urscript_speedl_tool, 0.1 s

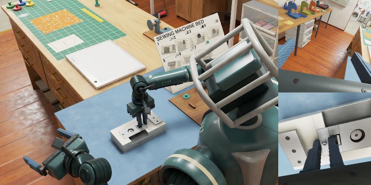R -62 1021 1128, 0 100 0, -84 1 -54, 15. L -311 678 675, -76 17 63, 63 -7 78, 110. Base. Camera 1082, -5 60 80, 100 8 0

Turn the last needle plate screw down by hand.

speedl(in_tool([0.000, 0.000, 0.000, 0.01, 0.03, -0.10]), a=5) # right
rq_move(251) # right
speedl(in_tool([0.000, 0.000, 0.000, 0.00, 0.00, 0.00]), a=5) # left
rq_move(0) # left
set_base([0.000, 0.000, 0.00])
